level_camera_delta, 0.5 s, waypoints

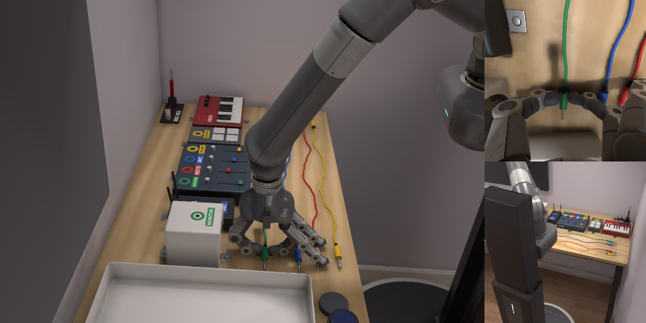R 82 761 831, 5 100 -1, 100 -5 -4, 10, tips 0 -20 157, 30 121 160, 0 13 160, -30 121 161. Base. Camera 1564, 2 54 84, 100 -4 0

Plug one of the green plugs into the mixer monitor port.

R501495500501500500490t500522487i500489509m500466475r500489508 B500500500
